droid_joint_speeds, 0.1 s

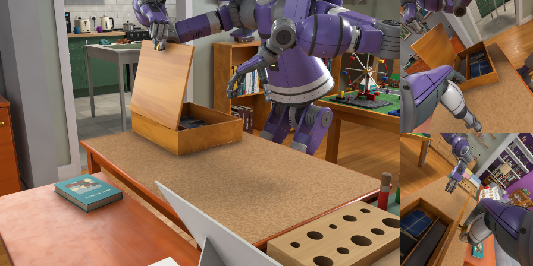R joints 90 29 -35 95 88 -99 -35, 501 -79 1118, 9 0 -100, 1 100 0, 9, tips 15 30 124, 16 62 125, 7 45 63, -11 43 56. L joints 34 78 -15 131 97 -63 -31, 349 218 978, 0 0 -100, -33 94 0, 96, tips 15 12 123, 21 -104 125, 4 -106 125, -13 -107 122. Torso joints 454. Base. Camera 1166 1122 1239, -54 -78 -30, -82 57 -1

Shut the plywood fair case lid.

[0.00, 0.00, 0.00, 0.00, 0.00, 0.00, 0.00, 1.00, 0.000, 0.000, 0.000, 0.000, 0.000, 0.000, 0.000, 0.000, 0.000, 0.000, 0.000, 0.000, 0.00, 0.00, 0.00, 0.00, 0.00, 0.00, 0.00, 0.00, 0.000, 0.000, 0.000, 0.000, 0.000, 0.000, 0.000, 0.000, 0.000, 0.000, 0.000, 0.000, 0.000, 0.000, 0.000, 0.00]
